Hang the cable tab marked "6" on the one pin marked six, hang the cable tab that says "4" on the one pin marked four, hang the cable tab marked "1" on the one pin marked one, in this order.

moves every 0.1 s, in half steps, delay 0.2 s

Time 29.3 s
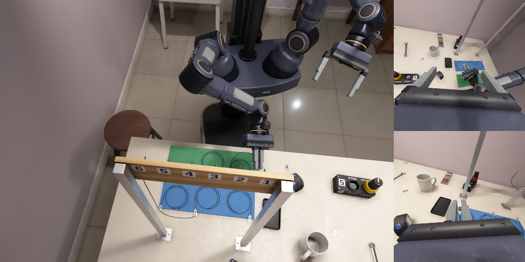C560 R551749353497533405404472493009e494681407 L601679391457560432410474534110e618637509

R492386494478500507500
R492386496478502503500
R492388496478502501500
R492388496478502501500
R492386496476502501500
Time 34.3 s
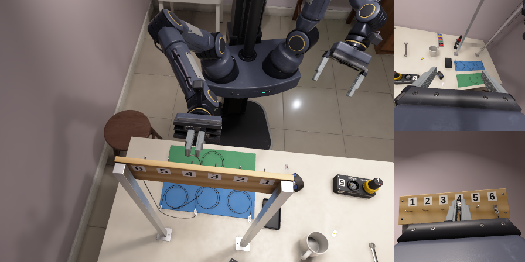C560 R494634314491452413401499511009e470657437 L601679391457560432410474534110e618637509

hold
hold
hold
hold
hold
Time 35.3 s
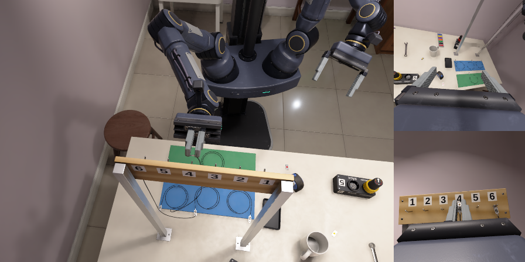C560 R494634314491452413401499511009e470657437 L601679391457560432410474534110e618637509

R502498500498500498500
R502502498
R502504494496500498500
R500504492
R500504492494500500500
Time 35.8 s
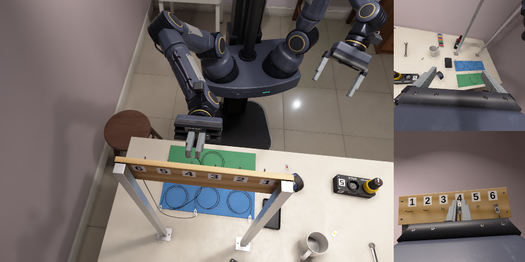C560 R494634313490450414401500511009e470658436 L601679391457560432410474534110e618637509

R500502496492500500500
R500502496492500500500
R500502496488500501500
R500500496486500503500
R500502496486500503500
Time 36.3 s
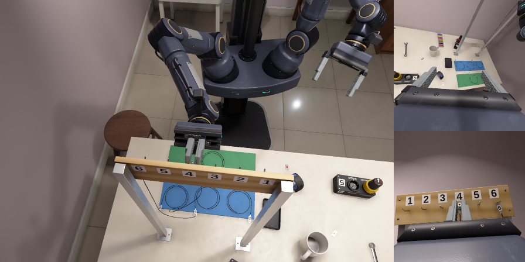C560 R494636310490444418401501511009e470662431 L601679391457560432410474534110e618637509

R500500496484500501500
R500500496482500501500
R500500496482500503500
R500498496482500503500
R500498498484500501500
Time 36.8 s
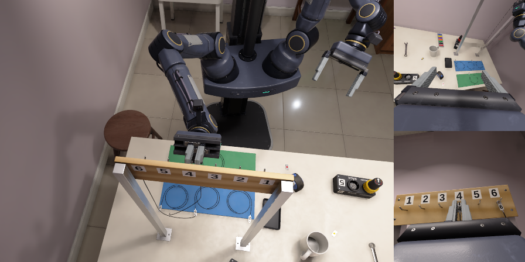C560 R494637309491433426401500511009e470669425 L601679391457560432410474534110e618637509

R502498500488500501500
hold
hold
hold
hold
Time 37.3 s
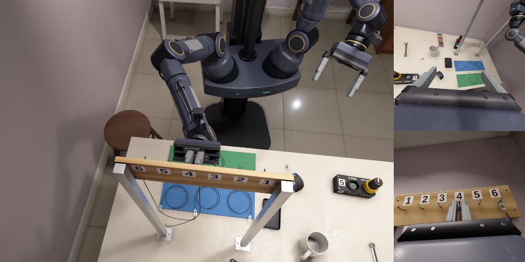C560 R494637308492427433401501511009e471672421 L601679391457560432410474534110e618637509

hold
hold
hold
hold
hold
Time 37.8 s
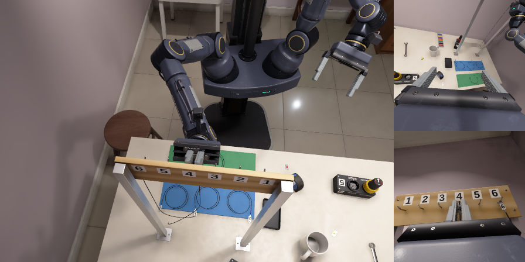C560 R494637308492427432401500511009e471672421 L601679391457560432410474534110e618637509

hold
hold
hold
hold
hold
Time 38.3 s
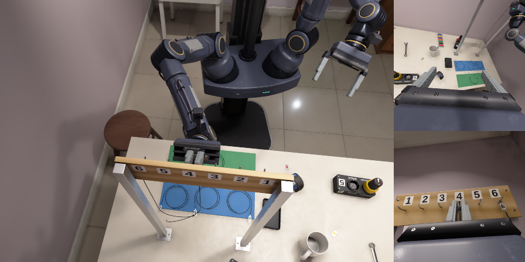C560 R494637308492427432401500511009e471672421 L601679391457560432410474534110e618637509

hold
hold
hold
hold
hold
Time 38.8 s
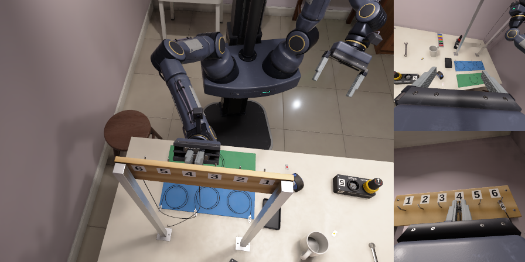C560 R494637308492427432401500511009e471672421 L601679391457560432410474534110e618637509

hold
hold
R500498504500500500515
hold
hold
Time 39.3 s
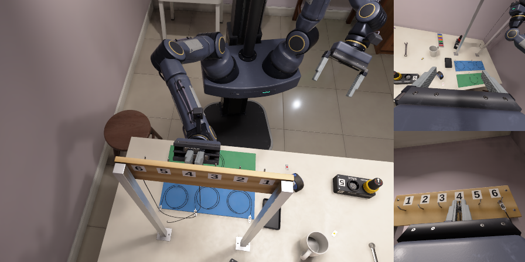C560 R494637308492427432401500511009e471672421 L601679391457560432410474534110e618637509

hold
hold
hold
hold
hold
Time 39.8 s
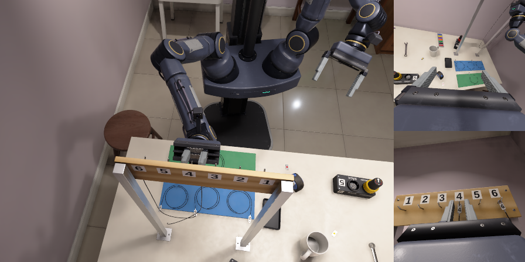C560 R494637308492427432401501511024e471672421 L601679391457560432410474534110e618637509

hold
hold
hold
R502500508
R503500514
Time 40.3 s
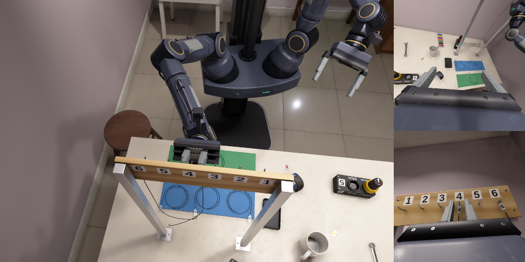C560 R494637308492427432401501511024e471672421 L601679391457560432410474534110e618637509

R501500526
R504504536
R506518546504500500500
R508530550508500500500
R510548550512502497500
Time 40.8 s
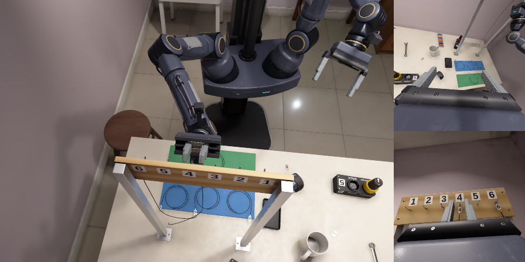C560 R495639315492428431401500511024e468668426 L601679391457560432410474534110e618637509

R514564543516502495500
R516582539522502495500
R516596537528502495500
R518602535530502495500
R518604535530504495500
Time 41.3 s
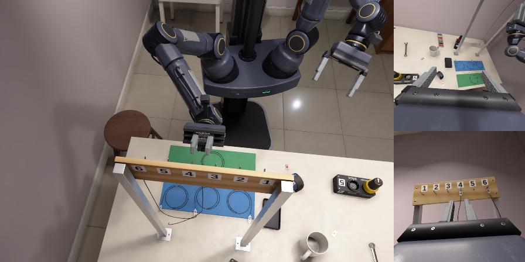C560 R499659326488441420401502513024e464664434 L601679391457560432410474534110e618637509

R518606535530504495500
R518606535530502495503
R518606535532502494500
R518604535530504495500
R520606537530504495500
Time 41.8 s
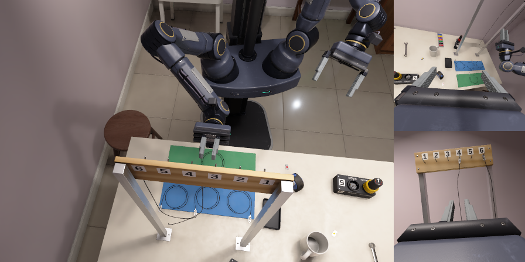C560 R503688336484467407401503516024e463665433 L601679391457560432410474534110e618637509

R520606537530502495500
R518604537530502495500
R518606539532504494500
R518608539532504494500
R518608539530502495500
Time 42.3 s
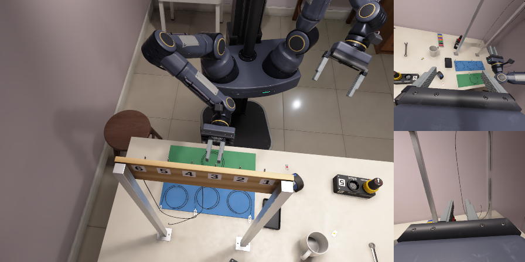C560 R508717345480495402402503520027e464671427 L601679391457560432410474534110e618637509

R518608539530502495500
R520608541532504494500
R520604541530504495500
R518606541530502495500
R516604541530502495500
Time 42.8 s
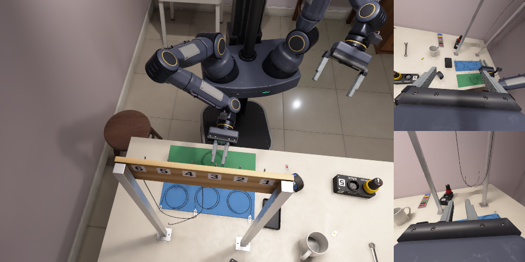C560 R514747356478524405403502524027e466684417 L601679391457560432410474534110e618637509

R518606543532502494500
R520604541532502494500
R518596537528504495500
R516584535524504495500
R511566529520502495500
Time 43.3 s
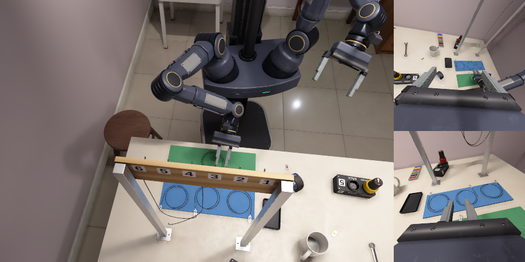C560 R519775366477550416404501526027e469700409 L601679391457560432410474534110e618637509

R507544520514500497500
R505528512508500500500
R502512508504500500500
hold
R500498502
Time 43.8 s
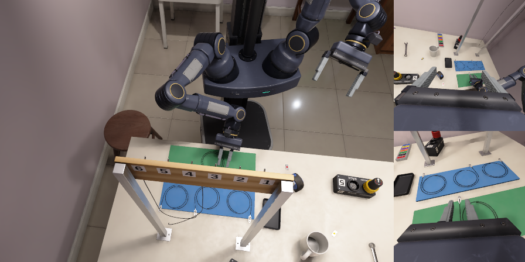C560 R521787371478560423404500527027e471707407 L601679391457560432410474534110e618637509

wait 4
R500498500
hold
hold
hold
R498504494500500500492
R495510484
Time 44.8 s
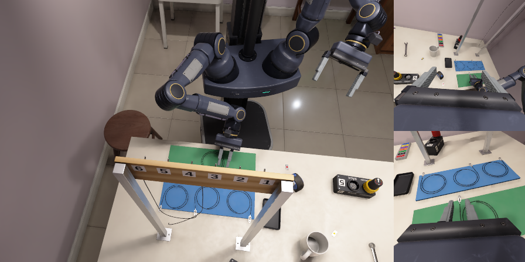C560 R521787371478560423404500527027e470706407 L601679391457560432410474534110e618637509

R491518470
R490524458
R490528460500502498500
R490526468
R493522480
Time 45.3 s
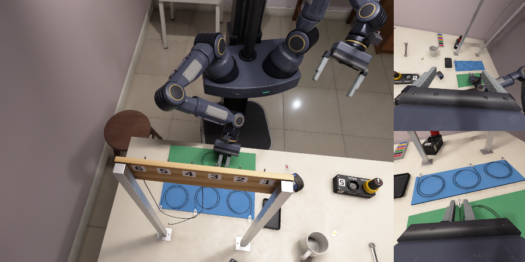C560 R519791363478560423404500528019e470709407 L601679391457560432410474534110e618637509

R498518492
R500512498
R500506500
R500502502
hold
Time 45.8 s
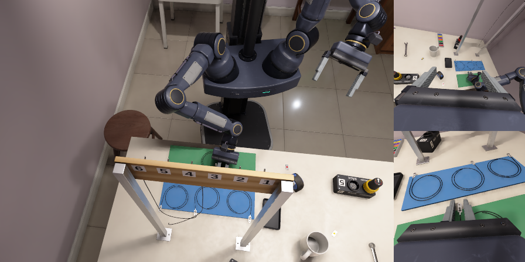C560 R517797359478560423404501528019e470713406 L601679391457560432410474534110e618637509

hold
R500498502500500500481
hold
hold
hold
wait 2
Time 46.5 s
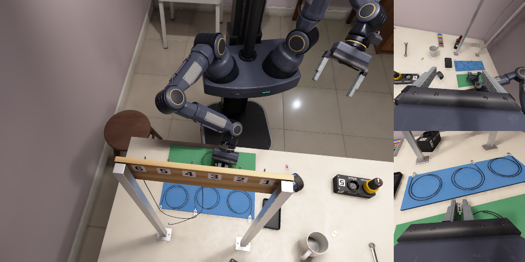C560 R517797359478560423404501528010e470713406 L601679391457560432410474534110e618637509

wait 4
R500496500
R500492500
R500480500498498502500
R500468500496498506500
R500450500494496508500
R502432498491494512500
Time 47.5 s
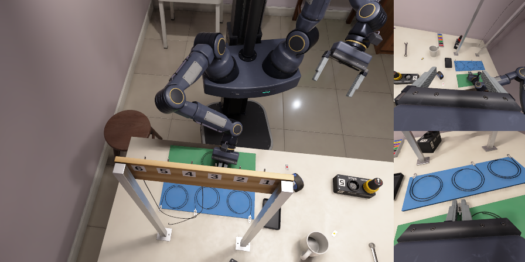C560 R517794359478559423404500527009e470710407 L601679391457560432410474534110e618637509

R502414496487492517500
R502402494485490519500
R502394494485488521500
R502388494483488523500
R502388494481488523500
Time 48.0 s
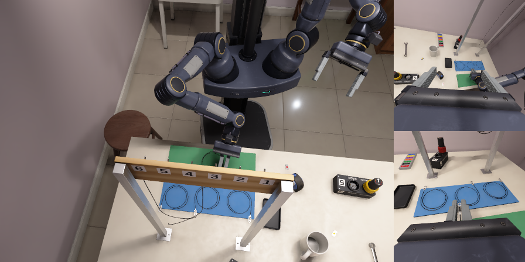C560 R518773358476548415403488521009e471693410 L601679391457560432410474534110e618637509

R504382492479488523500
R504386494479490519500
R502382494479492515500
R502384494479494511500
R504386494478496509500
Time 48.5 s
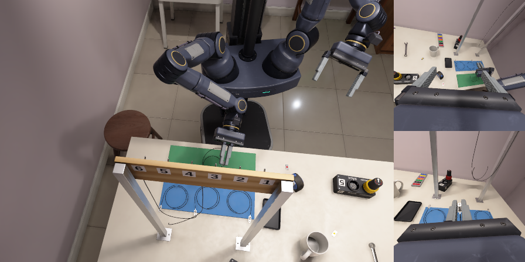C560 R518742356478527406405472514009e473673420 L601679391457560432410474534110e618637509

R504382494476496507500
R502386496476496505500
R502382496474496503500
R502386496476498503500
R504384496476498503500
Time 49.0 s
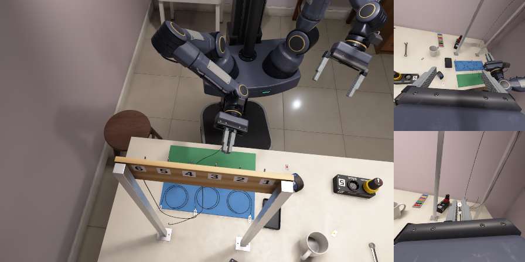C560 R519710354481505402407468516009e472658434 L601679391457560432410474534110e618637509

R504382498476496501500
R504382498476494499500
R502386498476494497500
R502384496474494493500
R506390494475494489500
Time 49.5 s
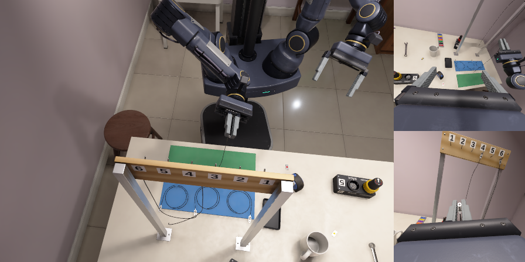C560 R520679352484484403406471520009e473649448 L601679391457560432410474534110e618637509

R509398484477492487500
R513406471477492487500
R518418457479492487500
R523428443483492489500
R526438429485492489500
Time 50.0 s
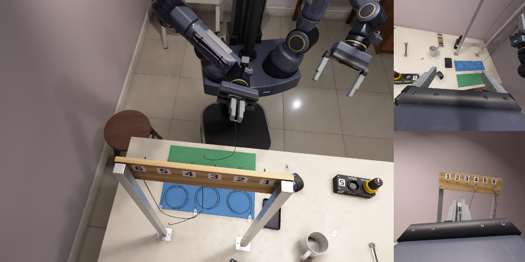C560 R522654348487466407403484519009e473648450 L601679391457560432410474534110e618637509

R530448418488492491500
R530460418490494493500
R528464421492494492500
R522472429494496494500
R515480439494496496500
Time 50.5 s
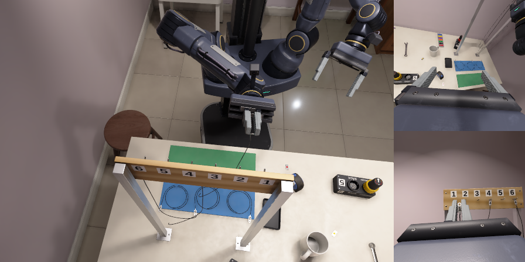C560 R529637325489455411401497514009e480658429 L601679391457560432410474534110e618637509

R510488453
R506494468498498500500
R503498480
R499500488
hold
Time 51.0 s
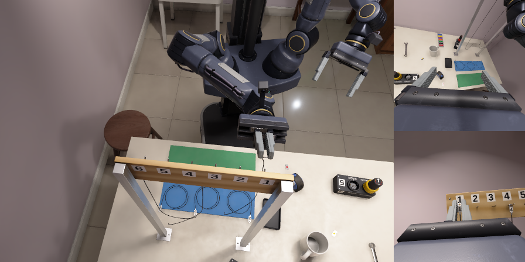C560 R532633311490452413401500511009e486664421 L601679391457560432410474534110e618637509

hold
hold
hold
hold
hold
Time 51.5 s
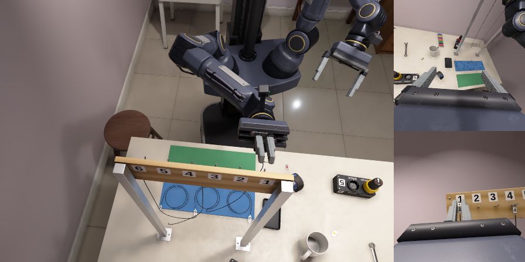C560 R532633310490452413401500511009e486665420 L601679391457560432410474534110e618637509

hold
hold
hold
hold
hold
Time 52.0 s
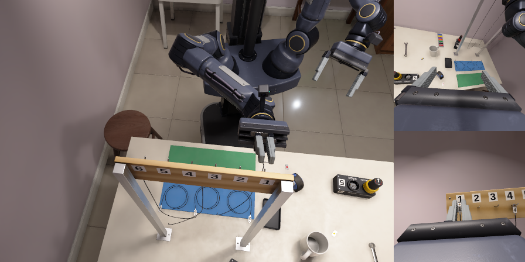C560 R532633310490452413401500511009e486665420 L601679391457560432410474534110e618637509

hold
hold
hold
hold
hold
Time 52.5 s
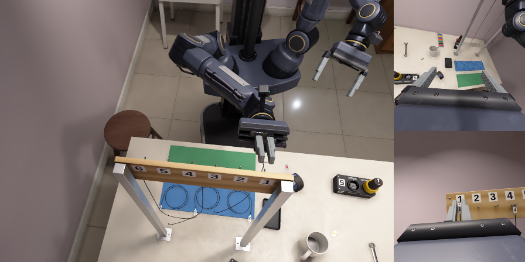C560 R532633310490452413401500511009e486665420 L601679391457560432410474534110e618637509

hold
hold
hold
hold
hold
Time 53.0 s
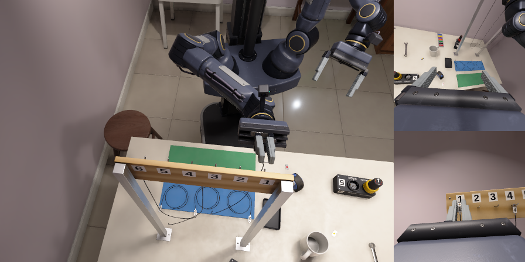C560 R532633310490452413401500511009e486665420 L601679391457560432410474534110e618637509

hold
hold
hold
R498502500
R498504496500500498500
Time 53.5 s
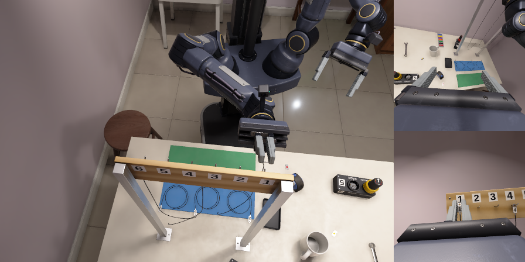C560 R532633310490452413401500511009e486665420 L601679391457560432410474534110e618637509

R498506492
R498506492
R496504494496500500500
R496502494494500500500
R498504494492500500500
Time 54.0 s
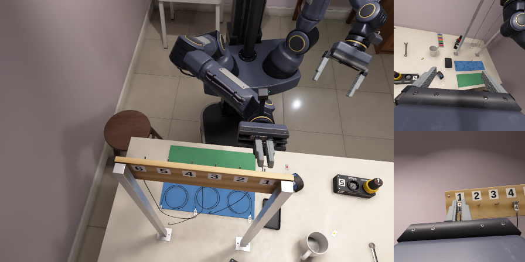C560 R532635307490452413401501511009e487667418 L601679391457560432410474534110e618637509

R500504496488500501500
R498502496486500503500
R498502496486500503500
R498502496484500501500
R500500498482500501500
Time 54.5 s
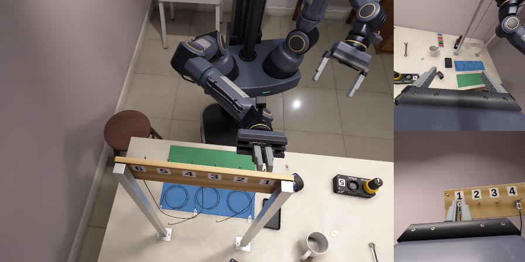C560 R531636305491443418401500511009e488671415 L601679391457560432410474534110e618637509

R500500496482500503500
R500500498482500503500
R500500500484500501500
R500500500488500501500
hold
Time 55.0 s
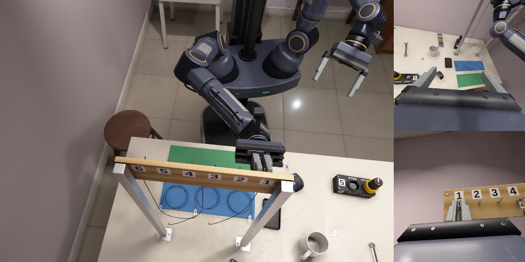C560 R531637304492432427401500511009e490676411 L601679391457560432410474534110e618637509

R498498502498500500500
hold
hold
hold
hold
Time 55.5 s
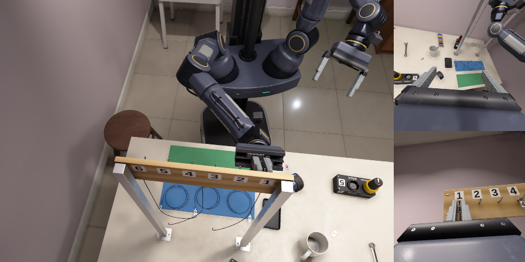C560 R531637303492428431401500511009e492678409 L601679391457560432410474534110e618637509

hold
R498496504
hold
hold
hold
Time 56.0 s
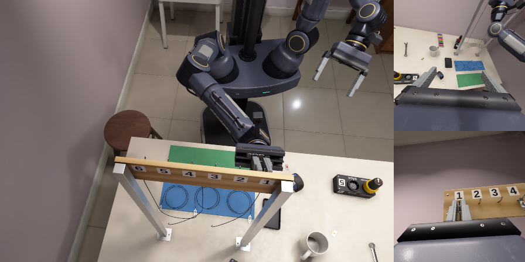C560 R531637303492428431401500511009e492678409 L601679391457560432410474534110e618637509

hold
hold
R500498504500500500515
hold
hold
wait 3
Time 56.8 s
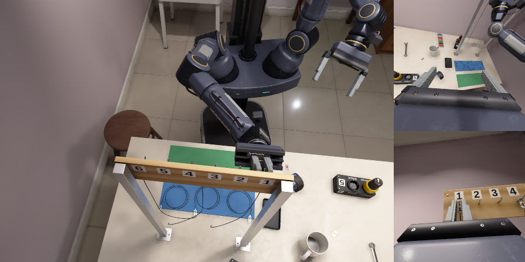C560 R531637304492428431401500511019e492678409 L601679391457560432410474534110e618637509

hold
hold
hold
hold
hold
